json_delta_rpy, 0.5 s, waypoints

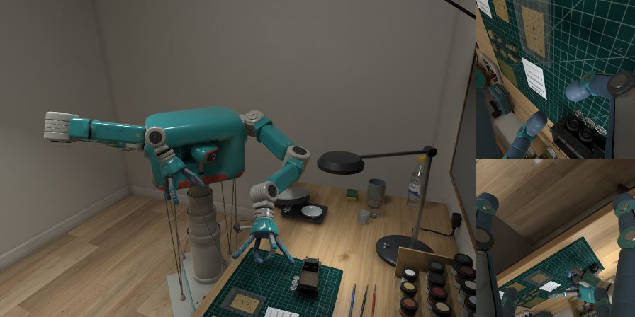R 383 -115 190, 21 32 -92, 50 77 39, 126, tips 0 -73 123, 72 0 123, 0 72 123, -72 0 123. L 684 51 62, 67 -30 -68, -75 -24 -62, 29, tips 0 21 111, 94 0 111, 0 -21 111, -96 0 108. Camera 1367 -229 666, -89 28 -35, 32 95 -5

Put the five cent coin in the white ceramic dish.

{"right": {"position": {"x": 0.0, "y": 0.2, "z": 0.0}, "middle": {"middle_x": 0.0, "middle_y": -0.1, "middle_z": 0.0}}, "left": {"position": {"x": 38.3, "y": -13.8, "z": -6.4}, "rotation": {"roll": 0.0, "pitch": 0.1, "yaw": 0.1}, "thumb": {"thumb_x": 0.0, "thumb_y": -0.1, "thumb_z": 0.0}, "index": {"index_x": 3.2, "index_y": 0.0, "index_z": -3.1}, "middle": {"middle_x": 0.0, "middle_y": 0.3, "middle_z": 0.4}, "ring": {"ring_x": -0.3, "ring_y": 0.0, "ring_z": -0.2}}}
